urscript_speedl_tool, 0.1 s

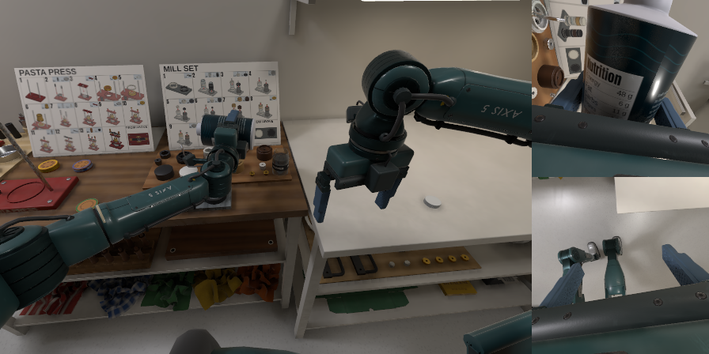R 147 301 279, 0 100 0, 97 0 26, 110. L -85 310 573, 8 0 100, 7 -100 -1, 79. Base. Camera 493, 0 64 77, 100 0 0

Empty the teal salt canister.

speedl(in_tool([0.000, 0.000, 0.000, 0.00, 0.00, 0.00]), a=5) # right
rq_move(0) # right
speedl(in_tool([0.000, -0.006, 0.078, 0.02, 0.00, -0.92]), a=5) # left
rq_move(94) # left
set_base([0.000, 0.000, 0.00])
